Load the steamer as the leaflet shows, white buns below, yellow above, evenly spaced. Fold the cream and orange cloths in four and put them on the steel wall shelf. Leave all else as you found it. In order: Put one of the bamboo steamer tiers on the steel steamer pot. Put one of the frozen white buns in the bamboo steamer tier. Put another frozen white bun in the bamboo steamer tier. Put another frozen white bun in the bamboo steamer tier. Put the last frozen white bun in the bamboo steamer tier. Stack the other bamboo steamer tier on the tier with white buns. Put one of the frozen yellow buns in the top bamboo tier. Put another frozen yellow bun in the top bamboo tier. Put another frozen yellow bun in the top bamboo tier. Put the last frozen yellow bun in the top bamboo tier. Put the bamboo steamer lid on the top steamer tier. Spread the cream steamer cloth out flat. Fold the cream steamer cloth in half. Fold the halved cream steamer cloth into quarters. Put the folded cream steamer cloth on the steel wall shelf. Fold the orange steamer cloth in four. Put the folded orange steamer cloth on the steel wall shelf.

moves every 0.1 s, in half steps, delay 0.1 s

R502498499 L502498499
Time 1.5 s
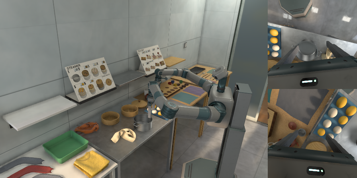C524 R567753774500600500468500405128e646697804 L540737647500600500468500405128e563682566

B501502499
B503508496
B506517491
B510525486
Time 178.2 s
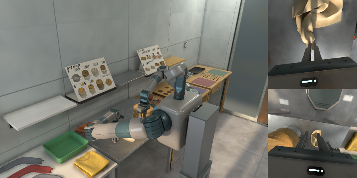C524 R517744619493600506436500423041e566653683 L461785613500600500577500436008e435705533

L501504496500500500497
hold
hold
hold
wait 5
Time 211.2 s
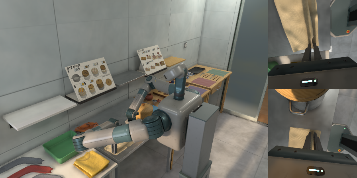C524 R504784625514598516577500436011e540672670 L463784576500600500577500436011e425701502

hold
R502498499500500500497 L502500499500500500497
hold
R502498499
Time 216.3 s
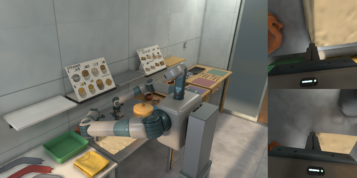C524 R463783659500600500577500436002e540679670 L422783611500600500577500436002e429695528

hold
R502500499500500500540 L502498499500500500540
R502500499500500500540 L502498499500500500540
R501498497500500500540 L502498499500500500540
R501496497500500500522 L501498497500500500523
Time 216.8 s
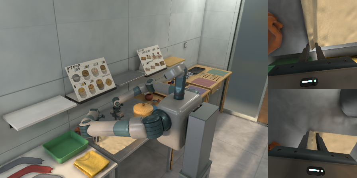C524 R463783660500600500577500436042e540679670 L422783611500600500577500436041e429695528

hold
hold
R502498499
hold
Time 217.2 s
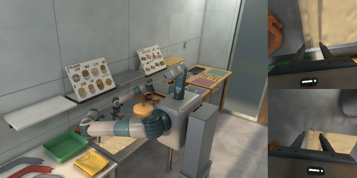C524 R463783660500600500577500436064e540679670 L422783610500600500577500436064e429695528

L502496499
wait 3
R501502497 L502502499
R499506498 L501506502
R499510498 L499510503
R499510498502500499500 L499510503
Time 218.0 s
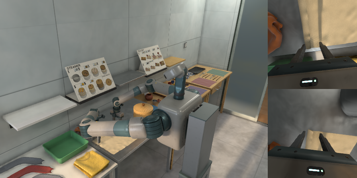C524 R463783659500600500577500436064e540680669 L422783611500600500577500436064e429696528

hold
hold
R502498499
hold
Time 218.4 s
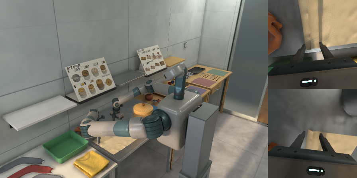C524 R463785659500600500577500436064e539681669 L421785611500600500577500436064e430696529

hold
R499498503500500500464 L496498501500500500490
R494498506 L493498504500500500490
R488498510 L488498510500500500490
R485498513 L486498515500500500490
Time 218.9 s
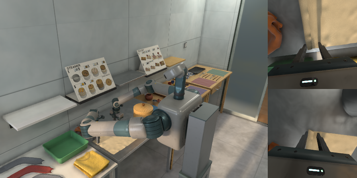C524 R462785660500600500577500436028e539681668 L420785612500600500577500436051e430696530

R483496514 L482496516500500500490
R481496514 L480496517500500500484
R481498514501500502500e482508483 L480496515
R483498514e482508483 L480498517
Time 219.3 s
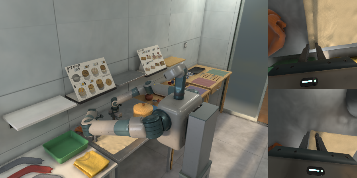C524 R459785662500600500577500436028e537682666 L418785614500600500577499436028e432696533

R482498516e481510481 L482498516
R481496514e476514478 L482498516
R483498514e478514478 L483498514
R487498512500500500500 L485498513
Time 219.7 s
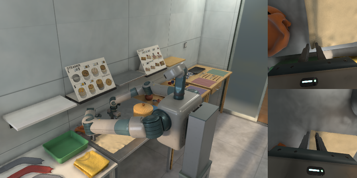C524 R455785665500600500577500436028e534683664 L414785617501600500577499436028e434696537

R490498509 L486496509
R492498507 L492496507
L495496504
hold
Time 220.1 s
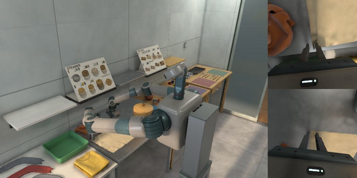C524 R453785667500600500577500436028e532684662 L411785619501600500577499436028e435696540

hold
hold
R500494500
R499494503
R497492503
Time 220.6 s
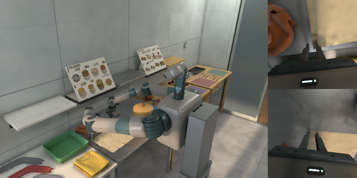C524 R452785668500600500577500436028e532684661 L411785620500600500577500436028e435696541

R497490503
R497488503
R497488503
R497490503
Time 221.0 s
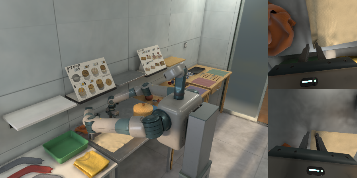C524 R451784669500600500577500436028e531684661 L411785620500600500577500436028e435696541

hold
hold
R502496499
hold
hold
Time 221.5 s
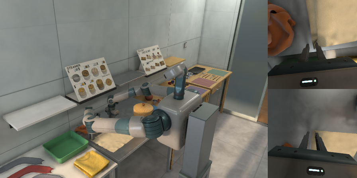C524 R451783669500600500577500436028e530684660 L411785620500600500577500436028e435696541

hold
R502498499500500500497 L503498497500500500497
hold
R503500497500500500497 L505496496
L507494496503498501497
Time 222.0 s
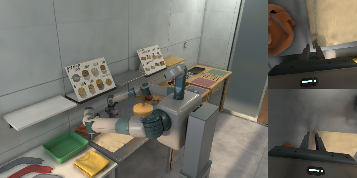C524 R450783669500600500577500436022e530684660 L411785620500600500577499436025e435696540

R504500499500500500497 L507494496
L506494494501500502497
R502498499500500500497 L507494496500500500500
L505494496500500500497
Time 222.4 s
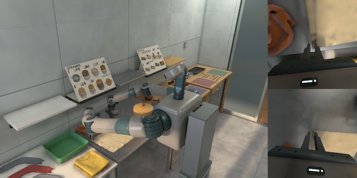C524 R451783669500600500577500436019e530684660 L411784619500600500577501436019e434696539

R504498499500500500497 L506496498
L504498499500500500497
R504498499500500500497
L501498497500500500497
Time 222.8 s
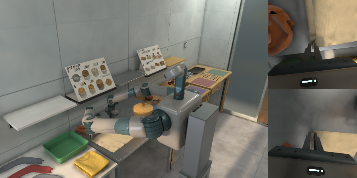C524 R451783669500600500577500436013e530684660 L412784619500600500577501436013e434696538

R501498497501500502497
L501496497500500500497
R502496499500500500497
R504496499 L504496499500500500497
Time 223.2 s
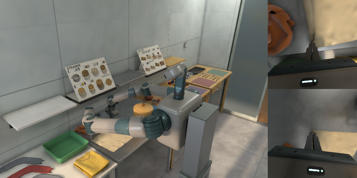C524 R451783669500600500577500436004e530684660 L412784619500600500577500436004e434696538

L504498499
hold
hold
R504498499501500502508
L502498499500500500508
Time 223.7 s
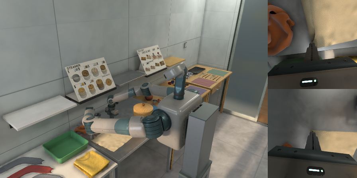C524 R451783669500600500577500436001e530684660 L412784619500600500577500436002e434696538

hold
hold
hold
hold
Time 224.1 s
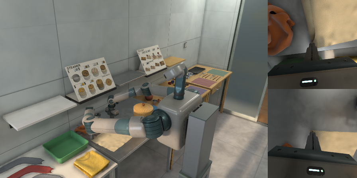C524 R451783669499600500577500436001e531684661 L412784619500600500577500436002e434696539

hold
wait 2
R503498497500500500490 L501498497500500500490
hold
hold
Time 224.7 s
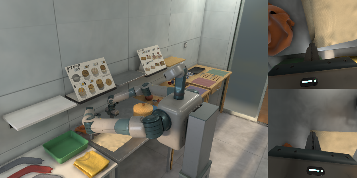C524 R451783669499600500577500436002e531684661 L412784619500600500577500436002e434696539

hold
hold
R507488496501500497500 L509488495
R514478491 L515478489
R523464486505498496500 L522464485501498502500
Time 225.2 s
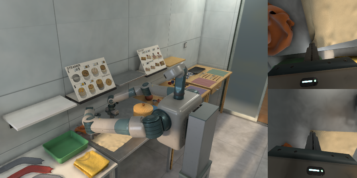C524 R451782669500600500577500436001e531684661 L413783619500600500577500436002e434695538

R531458484505498496500 L527456481
R534454481505496496500e510460518 L531452480500496500500
R534454481505496494500 L531452480
R535456478507498496500 L533454477
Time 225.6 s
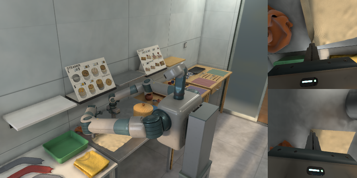C524 R456776666502600504578501437001e534677665 L417776616499600501578501438002e430692533

R535456477510498497500 L535456477501498502500
R536458476511498501500 L536456476504498505500
R537458478513496502500 L536458476507498508500
R538460475514496504500 L538460475507498510500
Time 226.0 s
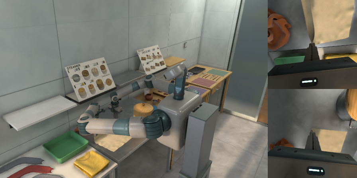C524 R462768663503600510579504439001e537669668 L423769612497600502579504439002e427689527

R536462476516496503500 L538462475507498510500
R538464475516498503500 L538462473507498510500
R538466475516498503500e509458503 L538464475509500510500
R538468475516498505500 L540468473509500510500
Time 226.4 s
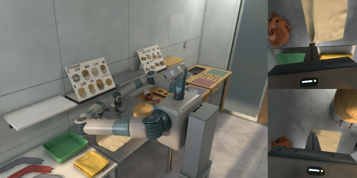C524 R468762658500598519580512441001e541661671 L429762607490599507579512440002e424685520

R542476474516496505500 L542474472509500510500
R543484472515496508500 L543482472508498512500
R543494472514496510500 L545492471509498514500
R543506472512496513500 L545504471511498515500
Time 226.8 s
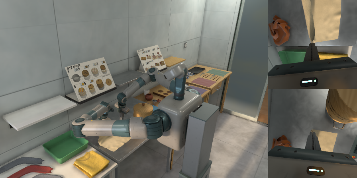C524 R475758654495596529580521444001e544655672 L436758603483598513578521441002e423684514

R542516472511496513500 L543516472511500515500
R540524475511496513500 L542524474511500515500
R538528475511496513500 L540528475511500515500
R538530475511496513500e499524503 L539530477511500513500
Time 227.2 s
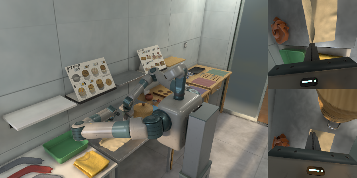C524 R482761649486593535579531448001e546655673 L443761598474595519576532443002e422687510

R538530475511496513500 L538530475511500513500
R536530474511496515500 L537530478511500515500
R536532476511496515500 L538532475511500515500
R535532477511496513500 L537534478511500515500
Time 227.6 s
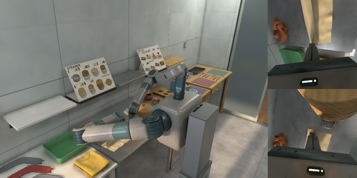C524 R488767645478589541578541452001e546660674 L449767594466590526572543446002e424693508

R533534477508498512500e503562503 L535536478509500514500e506530500
R531536478507498510500e510576505 L533538479508500512500e514542504
R531538480507498510500e512576505 L534538481507500510500
R530536482507498510500e508568499 L530538482507500510500
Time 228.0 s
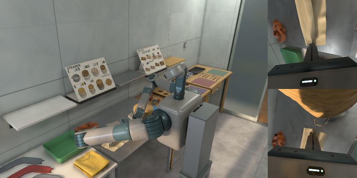C524 R493773641471585545575549456001e546670674 L455774590459586531569551448002e426700509

R527532485507496510500e510564497 L526532483507500508500
R521526487507498508500e515560502 L521528487505500509500
R516520491e517554501 L515520489504500505500
R509510495503500503500 L509512495503500503500
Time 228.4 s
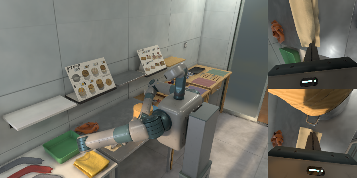C524 R498779638466581548573555459001e549684674 L460780587454582534566557450002e429709509

hold
R501500497
L501498497
hold
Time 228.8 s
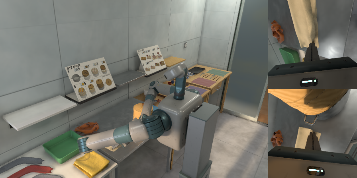C524 R498780638465580548573556460001e550686675 L460781587454582535566557451002e429710508

R502498499
hold
hold
R501498502
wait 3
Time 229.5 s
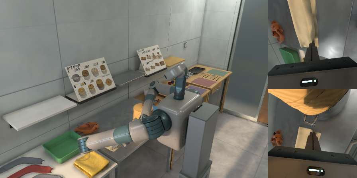C524 R498780638465580548573556460001e550685675 L460781587454582535566557451002e429710508

R503500497
R506502494 L500500500
R510504491501498502500 L501502502
R512506490 L501504502
R512506490
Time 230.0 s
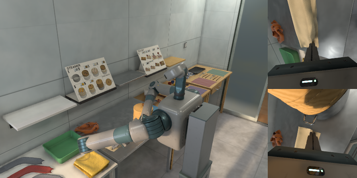C524 R498780638465580548573556460001e550686674 L460781587454582535566557451002e429710508

R510504493 L502502499499500503500
hold
R503500497 L502500499
L502500499500500500500
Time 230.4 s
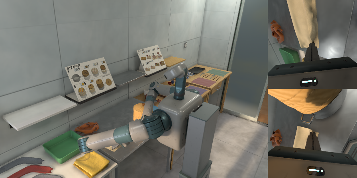C524 R500781637464580548572556460001e550688674 L460782587454582534565558451002e430710509

hold
L502498499
R502498499500500500514 L502498499500500500514
hold
hold
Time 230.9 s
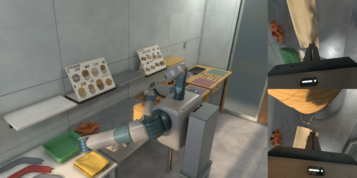C524 R500782636464580548573556460004e550688674 L460782587454582534565557451016e430710509

hold
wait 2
R506494494 L506494494
R513490488 L513492489
R523486480 L522488483
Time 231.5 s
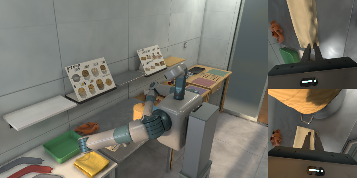C524 R501781636464580548573556460015e550688674 L461781587454582534565557451016e430710509

R528484476 L528484476502500499500
R528480474 L530478476
R524474476 L526472477
R518466478 L522466483
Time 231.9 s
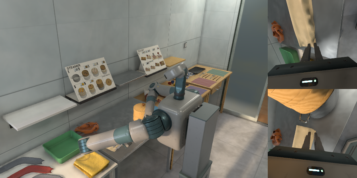C524 R505778632464580548572556460015e549689674 L465779583454582535565558451016e430711508

R510462480 L517462486
R507462483e484478495 L513464489
R506466486 L512466492
R507472487 L510472493
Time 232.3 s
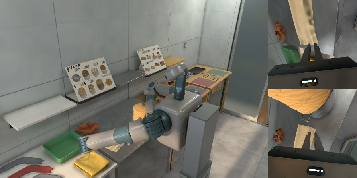C524 R506772629464580548572556460015e548687673 L467773581454582535565558451016e430710509

R505480490 L506478494
R502488493 L505486496
R501494497
hold
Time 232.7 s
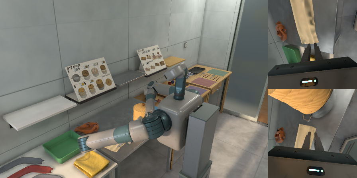C524 R507769627464580548573556460015e546685672 L469769580454582535565558451016e429709510

R502498499
hold
R501498497500502500534 L499498498500502500524
R497496497496506499500 L495494497497504499500
R490496495493514498500 L491488497492508496500
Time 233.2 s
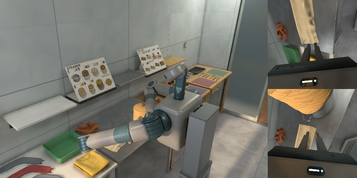C524 R507769627465580548572556459049e545685672 L468769580455582535565557450040e429709510

R482492491488522495500 L484482495490514495500
R479492486484530495500 L475478493487518493500e473438469
R474490485482534495500 L470476491485520492500
R474490483482536495500 L470474491485520492500
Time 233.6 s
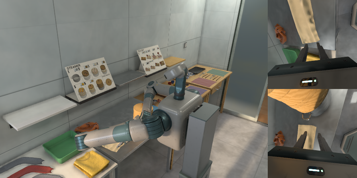C524 R504768626473585546567551446049e545685672 L465766580460585533562552442040e426703507

R474490483482534495500 L472474492485520492500
R474490483480534496500 L472474492485522492500
R472492486480534496500 L470474493485522492500
R473494488482536495500 L470474493485522492500
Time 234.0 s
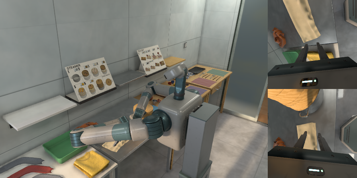C524 R498766623487591539553540425049e543686670 L459762578469590529555542428040e421689499

R473498488482536495500 L470474493485520492500
R473498488482536497500e494506494 L471474494483520493500
R472500490484536501500 L472476496484522497500
R472500492487536504500 L472478496485522498500
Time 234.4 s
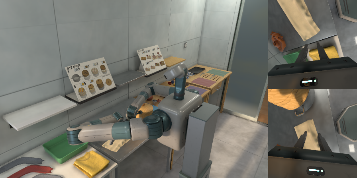C524 R493766621497595531535530412049e541687669 L453757577476594524547533418040e420680494

R475502493487538504500 L472480496485522500500
R475502493487538504500 L472480498486522502500
R473504496487538506500 L475480500487524504500
R473506496487538506500 L473480500487524506500
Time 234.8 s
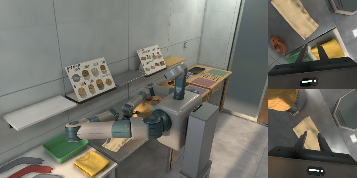C524 R488767620501597525516524404049e541689668 L448755577478596519536526411040e419676493

R472506496487538506500 L473480500489524504500
R472506496489538506500 L471482501489524504500
R472506496489538506500 L473482500487524504500
R472508496489538506500 L471482503487524506500
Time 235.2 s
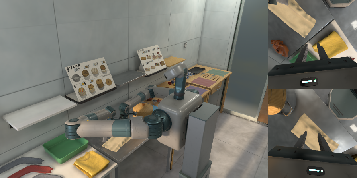C524 R483768619503598517493517402049e541693667 L443752577478596515522520405040e419671493

R472508496487538506500 L473482502487524506500
R472508496487538506500e501516496 L471482503487522504500
R475508495487538506500e503516497 L471482503487522504500e499472511
R478508496487538506500e503516497 L471482503487524504500
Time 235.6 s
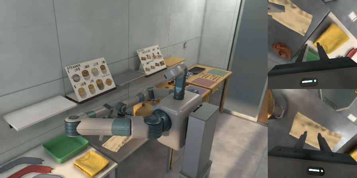C524 R478770619503600509469510405049e541696666 L438749577477597511507513401040e419668494

R480508496487538506500 L471480503487524506500
R480512498489536506500 L473480500487524506500
R479524498491528505500 L475482502489522506500
R477538499495516504500 L477486501490518503500
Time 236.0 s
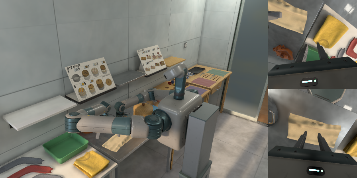C524 R473772618501600502449502414049e542699666 L432746578476597507492505400040e419663496

R483544499 L482488502492514502500
R491542499 L485490500494512502500
R500526500500500500500 L494492500
R502512499
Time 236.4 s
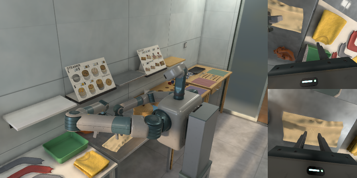C524 R470780618500600500444500417049e542704663 L429744578475597505483501401040e419661496

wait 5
L504498501
hold
hold
L503498501
